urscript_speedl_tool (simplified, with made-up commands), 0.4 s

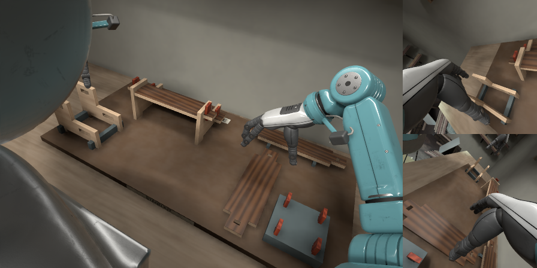R 190 399 418, 0 100 0, -87 0 48, 96, tips 15 -12 123, 21 106 124, 4 106 125. L -273 315 573, 1 100 0, 51 0 -86, 67, tips 15 9 124, 15 -103 125, 6 -44 75. Camera 547, 5 65 76, 100 -8 0

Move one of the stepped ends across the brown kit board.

right: speedl(in_tool([0.001, 0.000, 0.120, 0.00, 0.01, -0.02]), a=5)
right: rq_move(0)
right: set_thumb([0.000, 0.000, 0.000])
right: set_index([0.000, 0.000, 0.000])
right: set_middle([0.000, 0.000, 0.000])
left: speedl(in_tool([-0.124, -0.107, 0.043, -0.01, 0.00, -0.99]), a=5)
left: rq_move(78)
left: set_thumb([0.000, 0.000, 0.000])
left: set_index([0.000, 0.000, 0.000])
left: set_middle([0.000, 0.000, 0.000])
